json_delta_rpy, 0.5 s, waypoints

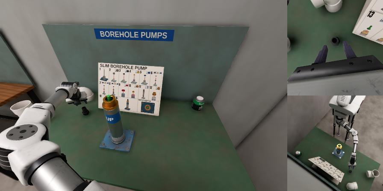R 818 507 138, 44 24 -86, 49 -87 0, 50. Base. Head 5 36. Camera 257 8 646, 81 7 -59, 9 -100 0

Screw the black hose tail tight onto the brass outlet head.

{"arm": {"position": {"x": 25.7, "y": 19.2, "z": -55.4}, "rotation": {"roll": 0.2, "pitch": -0.1, "yaw": 5.8}}}
